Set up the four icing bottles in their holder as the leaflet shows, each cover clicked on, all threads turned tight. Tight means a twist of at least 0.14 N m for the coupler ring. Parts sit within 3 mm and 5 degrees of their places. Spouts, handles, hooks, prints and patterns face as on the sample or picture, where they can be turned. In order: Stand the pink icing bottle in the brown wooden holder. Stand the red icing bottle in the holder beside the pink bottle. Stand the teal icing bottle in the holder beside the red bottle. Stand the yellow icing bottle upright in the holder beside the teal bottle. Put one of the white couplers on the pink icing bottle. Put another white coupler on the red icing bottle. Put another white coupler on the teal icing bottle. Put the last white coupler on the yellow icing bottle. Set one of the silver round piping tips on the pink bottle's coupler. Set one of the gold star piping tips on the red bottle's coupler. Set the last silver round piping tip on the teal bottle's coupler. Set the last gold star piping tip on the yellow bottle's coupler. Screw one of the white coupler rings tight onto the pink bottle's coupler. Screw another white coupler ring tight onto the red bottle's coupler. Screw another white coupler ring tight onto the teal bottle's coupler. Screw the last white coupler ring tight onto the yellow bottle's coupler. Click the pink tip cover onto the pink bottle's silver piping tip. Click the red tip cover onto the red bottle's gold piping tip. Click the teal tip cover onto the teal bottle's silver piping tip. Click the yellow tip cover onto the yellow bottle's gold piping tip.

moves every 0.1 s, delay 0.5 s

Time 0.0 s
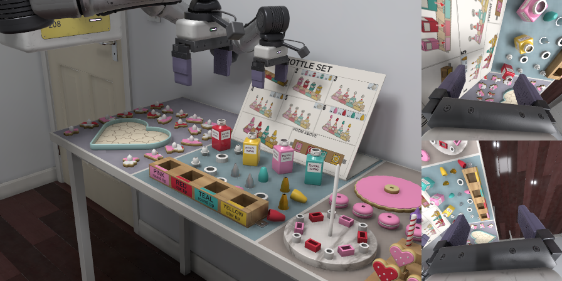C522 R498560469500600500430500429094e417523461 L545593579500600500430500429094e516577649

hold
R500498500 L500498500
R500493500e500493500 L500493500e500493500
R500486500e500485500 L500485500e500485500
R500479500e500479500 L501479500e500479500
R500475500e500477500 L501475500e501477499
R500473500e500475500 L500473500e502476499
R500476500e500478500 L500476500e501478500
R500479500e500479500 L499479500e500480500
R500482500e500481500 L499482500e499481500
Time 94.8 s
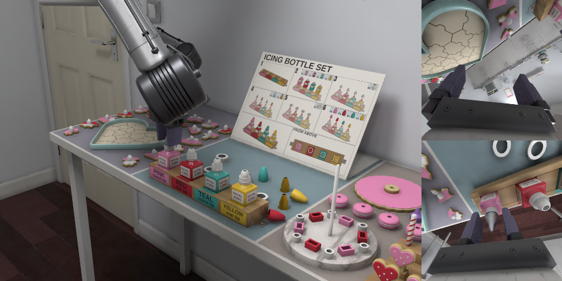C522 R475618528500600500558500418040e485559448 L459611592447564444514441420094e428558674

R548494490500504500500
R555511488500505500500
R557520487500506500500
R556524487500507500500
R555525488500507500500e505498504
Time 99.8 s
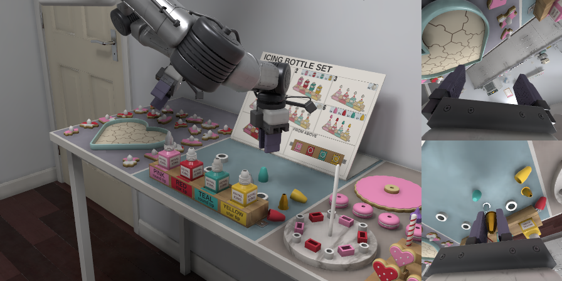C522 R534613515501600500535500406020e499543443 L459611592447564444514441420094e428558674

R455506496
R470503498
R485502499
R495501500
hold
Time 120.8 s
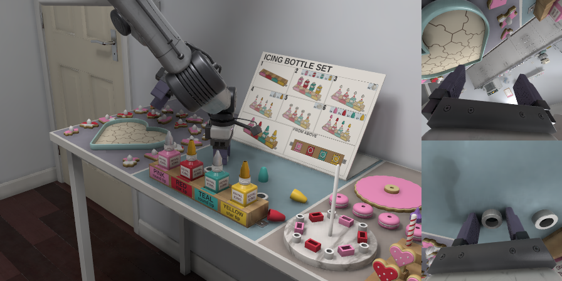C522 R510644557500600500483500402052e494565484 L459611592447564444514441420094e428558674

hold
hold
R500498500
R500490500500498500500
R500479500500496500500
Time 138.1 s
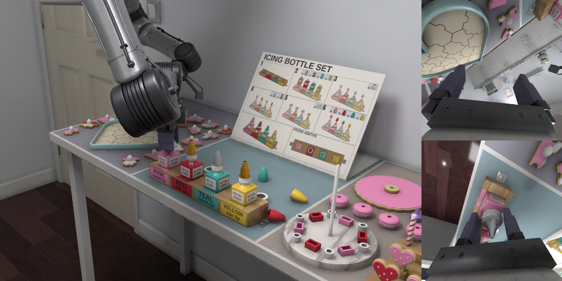C522 R475621528500600500495500600043e478563447 L459611593447564444514441420094e428558674

R501500500500444500500e534477516
R500500500500444500500
R500500501500444500500e532475523
R500500500500444500500e524480519
R500500500500444500500e511490509
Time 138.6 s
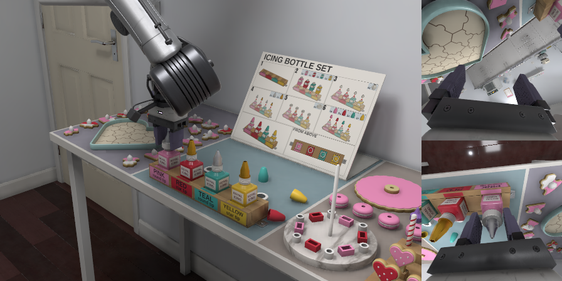C522 R475620528500600500412500547043e496552452 L459611592447564444514441420094e428558674

R499500499499445501500e501499500
R500499500500445501500e499500499
R500500501500448500500e500500500
R500500500500455500500e501499501
R499500500500469500500e499501500
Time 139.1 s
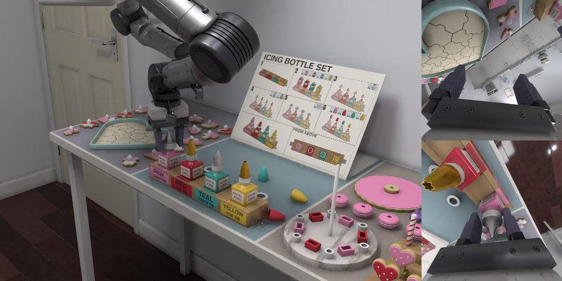C522 R475620528501600500410501456043e509543461 L459611593447564444514441420094e428558674

R500500500500485500500
R500500500
hold
hold
R500500500500501500486
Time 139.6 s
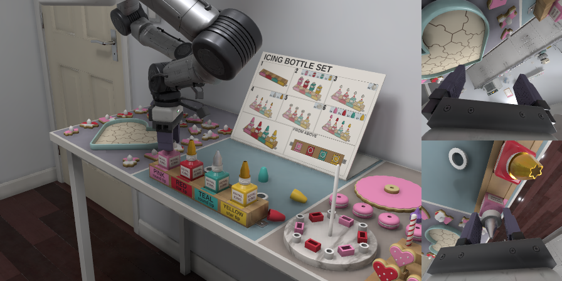C522 R475620528500600500484500401043e509542461 L459611593447564444514441420094e428558674

hold
hold
hold
hold
hold
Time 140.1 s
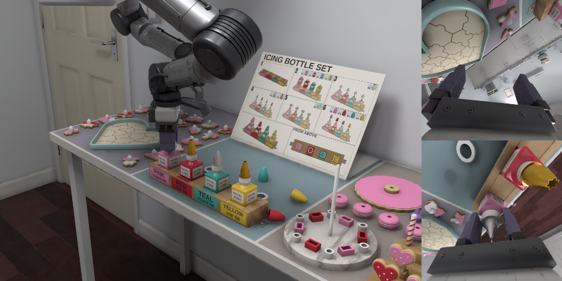C522 R475620528500600500497500400043e509542461 L459611593447564444514441420094e428558674

R500500500500508500500
R500500500500523500500
R500500500500538500500
R500500500500548500500
R500500500500554500500
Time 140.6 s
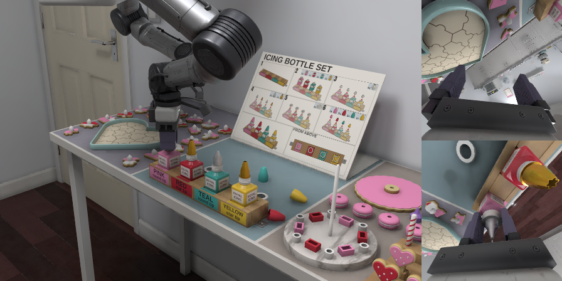C522 R475620528500600500496500400035e509542461 L459611593447564444514441420094e428558674

R500500500500556500500
R500500500500556499500
R500500500500556499500
R500500500500556499500
R500500500500556500500e468517494
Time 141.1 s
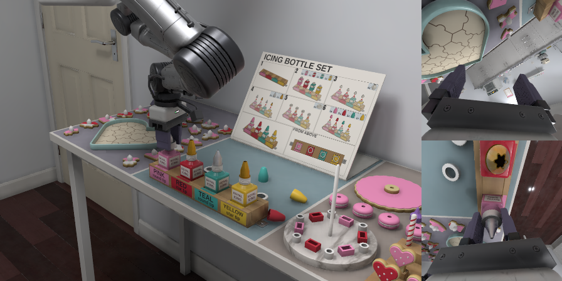C522 R475620528499600500432499426035e497551453 L459611593447564444514441420094e428558674

R501500500500556500500
R501500500500556499500
R500500500500557499500
R500500500500556500500
R500500500500556500500
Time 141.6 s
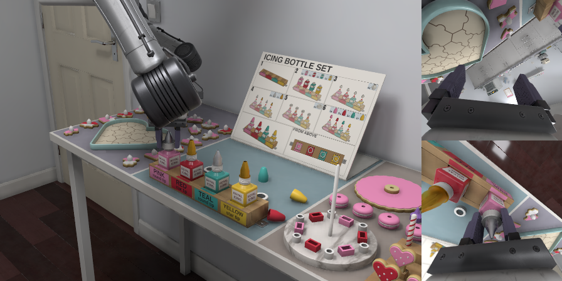C522 R475621528499600500402500521035e479563448 L459611593447564444514441420094e428558674

R500500500500556500500e467514506
R500500500500556499500e473511506
R501500499499556500500e485506504
R501500499499557500500e495502502
R501500500500556500500e499500501
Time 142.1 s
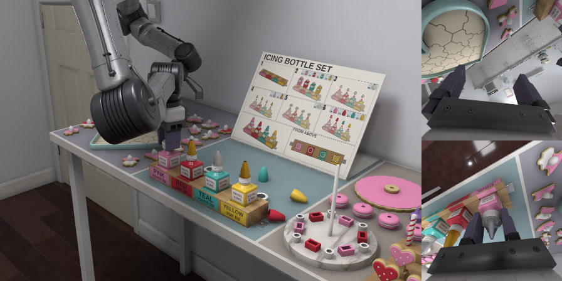C522 R475621528499600500469499595035e460571448 L459611593447564444514441420094e428558674

R500500500500556500500e493503503
R500500500500556500500e481507507
R500500500500552500500e482506507
R500500500500545500500e492502503
R500500500500531500500e499500501
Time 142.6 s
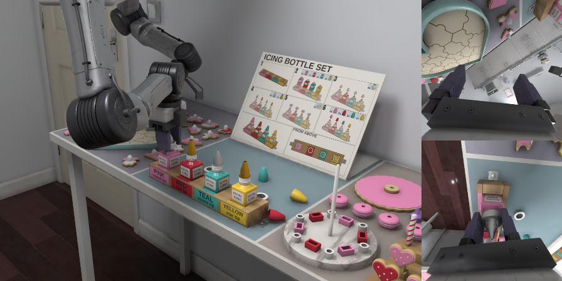C522 R475621528500600500567500574035e452574449 L459611593447564444514441420094e428558674

R500500500500515500500
hold
hold
R500500500500500500510
R500500500500500500508
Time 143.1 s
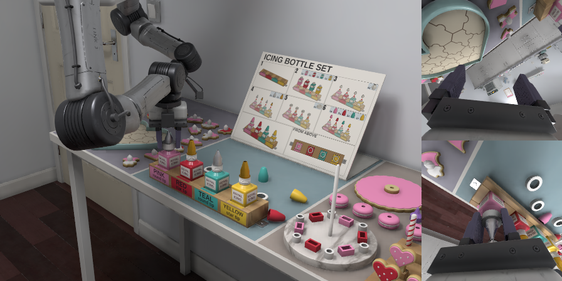C522 R475621528500600500600500499035e447576451 L459611593447564444514441420094e428558674

hold
hold
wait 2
R500500500500497500500
R500500500500484500500
R501500500500469500500
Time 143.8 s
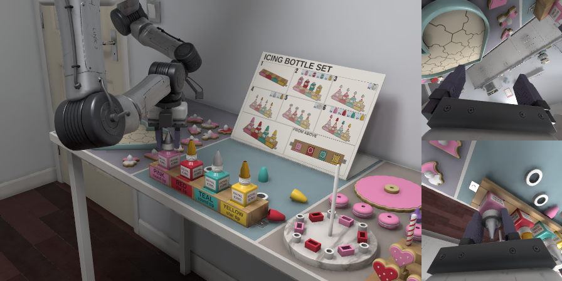C522 R475621528500600500600500495038e446576452 L459611593447564444514441420094e428558674

R501500500500457500500e531489491
R500500500500450500500
R500500500500446500500
R500500500500446500500
R500500500500446500500e536485496
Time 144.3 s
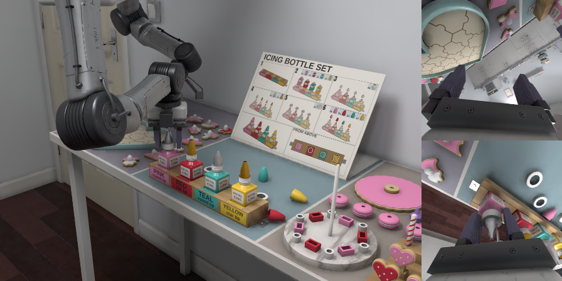C522 R475621528500600500599500511043e451575450 L459611593447564444514441420094e428558674

R500500499500446500500
R500499500500446500500
R500499501500446501500e533483503
R500500500500446500500
R501500500500446500500e534481507
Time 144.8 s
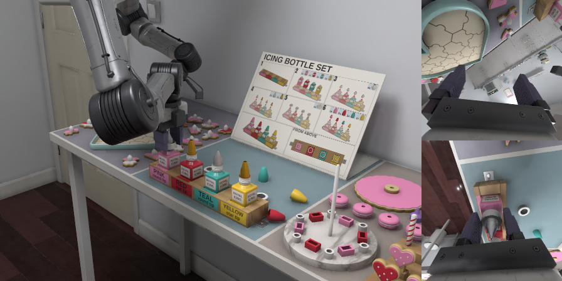C522 R475621528500600500549500587043e469568447 L459611593447564444514441420094e428558674

R499500500500446500500
R501500501500445500500
R500500500500445501500e533478514
R500500500500446501500
R500499500500446500500e532476519
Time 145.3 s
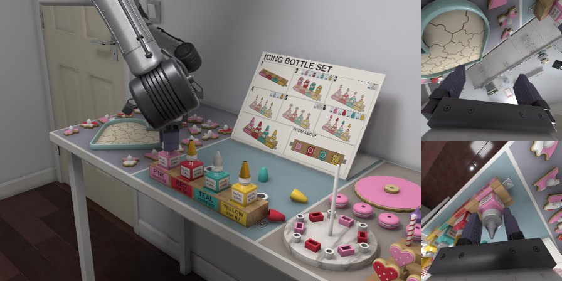C522 R475621528500600500453500588043e487559449 L459611593447564444514441420094e428558674

R499499500500446500500
R501500500500446500500e521482517
R501500500500447500500e509492508
R499500499500453500500e502498502
R499500500500462500500e502498503
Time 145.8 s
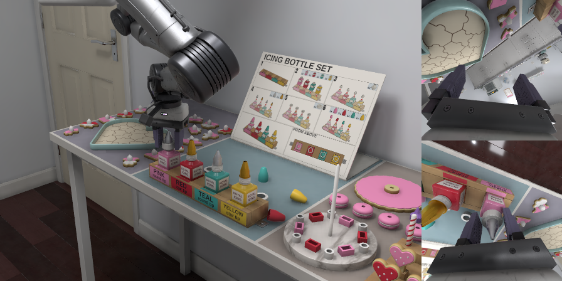C522 R475621528500600500400500507043e504547457 L459611592447564444514441420094e428558674

R500500501500478500500
R500500501500492500500
R500500500
hold
R501500500500500500483
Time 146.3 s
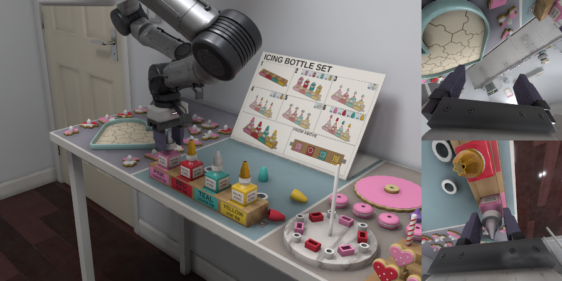C522 R475621528500600500435500424043e510542462 L459611592447564444514441420094e428558674

hold
hold
hold
hold
hold
R500500500500503500500
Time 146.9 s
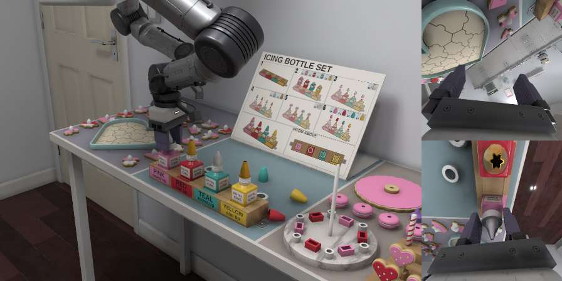C522 R475621528500600500446500416043e510541462 L459611593447564444514441420094e428558674

R500500500500516500500
R500500500500531500500
R499500500500544500500
R499500500500552500500
R500500500500555500500
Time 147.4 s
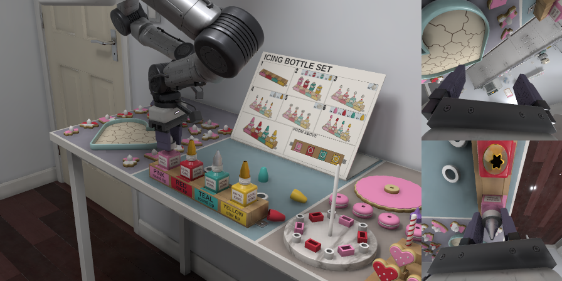C522 R475621528500600500445500417035e510541462 L459611593447564444514441420094e428558674

R500500500500555500500e469521485
R500500500500556500500
R500500500500556500500
R500500500500556500500
R500500500500556500500e468518494
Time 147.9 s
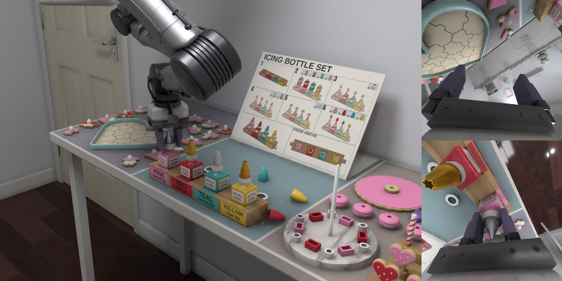C522 R475621528500600500402500482035e496552453 L459611592447564444514441420094e428558674

R500500500500555499500
R501500500500555499500
R500500500500556500500
R501500500500556500500e467514503
R501500500500555500500
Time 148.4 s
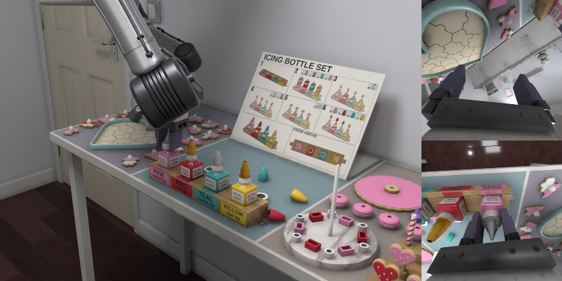C522 R475621528499600500435500576035e478563447 L459611593447564444514441420094e428558674

R500500500500555500500
R500500500499552499500e468512508
R500500500499547499500e483507505
R501500500500539500500
R501500500500532500500e487505504
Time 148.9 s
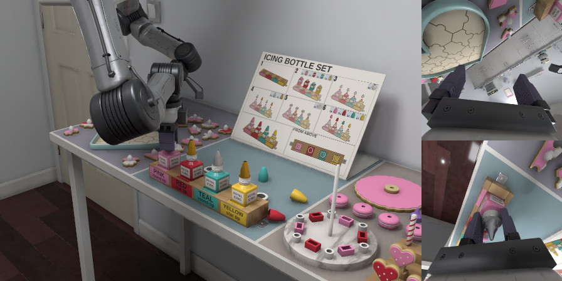C522 R475621528499600501521500598035e464570447 L459611593447564444514441420094e428558674

R501500500500525500500
R501500499500519500500
R500500500500510500500e496501501
hold
R500500501500501500500
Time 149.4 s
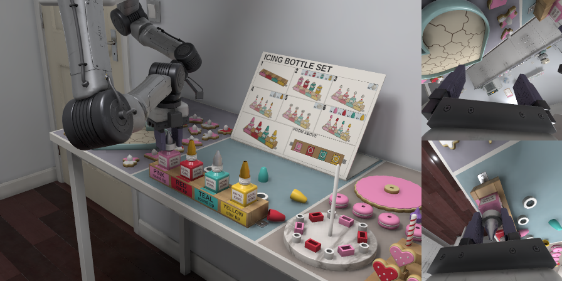C522 R475621528500600500590500544035e449575451 L459611593447564444514441420094e428558674

hold
hold
R500500501500501500518
hold
hold
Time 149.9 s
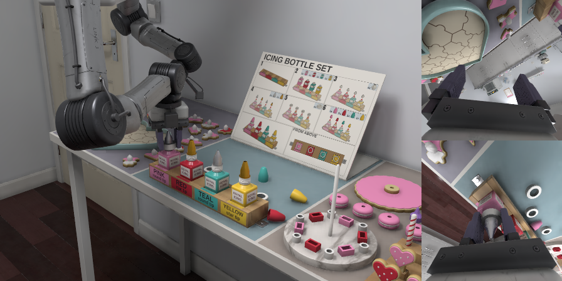C522 R475621528500600500596500528034e447576451 L459611592447564444514441420094e428558674

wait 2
R500500500500500500500
R500498500500498500500
R500491500500490500500
R500482500500479500500
R501473499500465500500
R502469500500454500500
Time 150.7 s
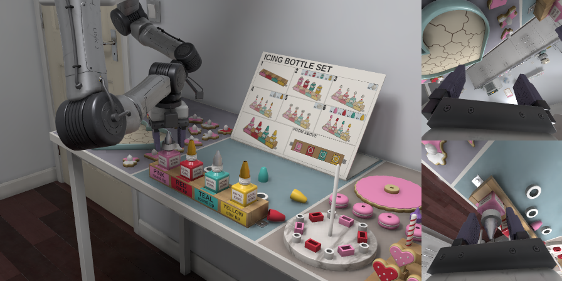C522 R475621528500600500596500528052e447576452 L459611593447564444514441420094e428558674

R506473502500448500500e546484494
R511481503500446500500
R517495504500445500500
R518508505500445501500
R518516505500445501500
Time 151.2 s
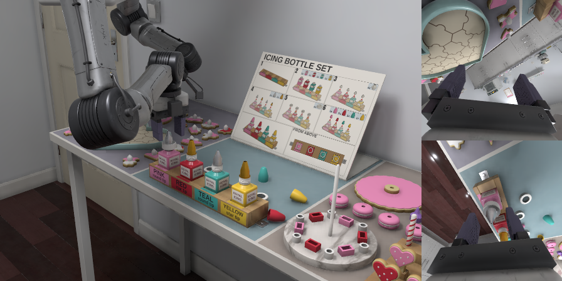C522 R475610528500600500571500570052e458573449 L459611592447564444514441420094e428558674

R517518504500446500500
R515519504500446500500e533480506
R514519504500445500500e532480508
R514520504501445500500e530481510
R513521504501445500500
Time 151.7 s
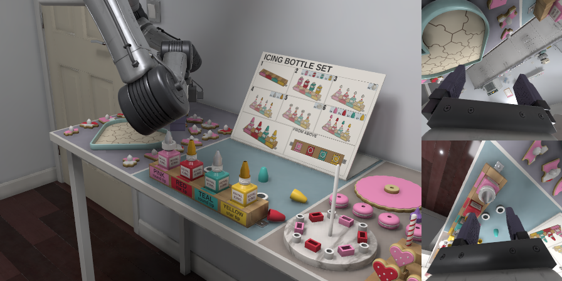C522 R483609530500600500478500598052e480563449 L459611593447564444514441420094e428558674

R514521503500446500500
R515522504500445500500
R517524505500445500500
R517525504500448500500e523484524
R516524504500456500500
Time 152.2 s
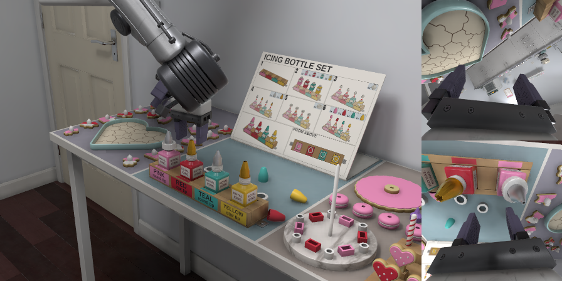C522 R490619532500600500409500543052e494555452 L459611592447564444514441420094e428558674

R515521504500465500500
R509514502500479500500
R504506501500491500500
hold
hold
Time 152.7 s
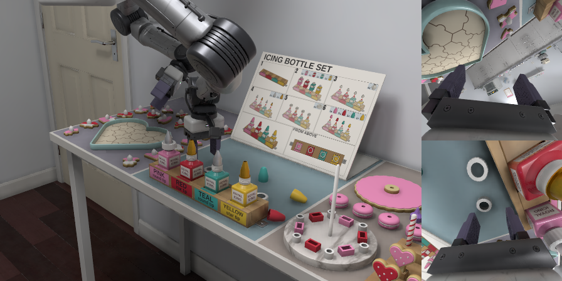C522 R499633535500600500418500443052e509545465 L459611593447564444514441420094e428558674

hold
hold
hold
R500508499
R500515499
